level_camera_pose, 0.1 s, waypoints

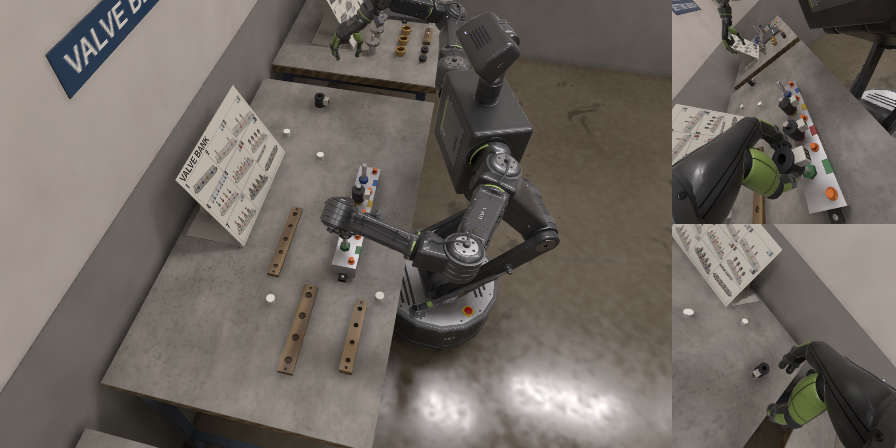R 34 992 1512, -1 100 1, -99 -1 -13, 54, tips 15 12 124, 24 81 125, 6 81 125, -10 40 66, -22 39 60. L 21 1060 799, 1 100 2, -7 2 -100, 32, tips 16 -23 124, 24 -70 125, 7 -70 125, -10 -43 56, -22 -42 51. Base. Camera 1212, 0 80 61, 100 1 0
R509748628499600501401499487054t500500500i500500500m500500500r500500500l500500500 L505765450501600502493502400032t500500500i500500500m500500500r500500500l500500500 B500500500

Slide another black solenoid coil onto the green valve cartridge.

R509748628499600500401499487054t499500500r500500498 L505774450500600501493501400018t502478494i498511498m500509497r500501500l501501500
